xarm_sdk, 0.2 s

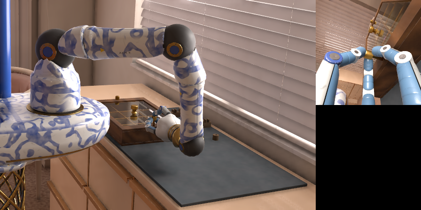R 423 86 95, 1 100 0, -14 0 -99, 12, tips 0 -13 146, 13 8 146, -12 7 146. Base. Camera -324 -1386 614, 44 86 -27, 90 -44 7
arm.set_servo_cartesian([422.5, 86.1, 95.0, -90.2, 8.1, -0.3])
arm.set_gripper_position(75)
arm.move_thumb(0.0, -13.1, 146.4)
arm.move_index(13.4, 8.1, 146.3)
arm.move_middle(-12.0, 7.0, 146.4)
base.move(0.0, 0.0, 0.0)

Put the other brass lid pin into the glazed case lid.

arm.set_servo_cartesian([421.9, 86.1, 92.0, -90.6, 7.4, -0.4])
arm.set_gripper_position(2)
arm.move_thumb(1.0, -3.1, 141.4)
arm.move_index(-2.0, -1.0, 136.8)
arm.move_middle(-1.2, 0.5, 140.7)
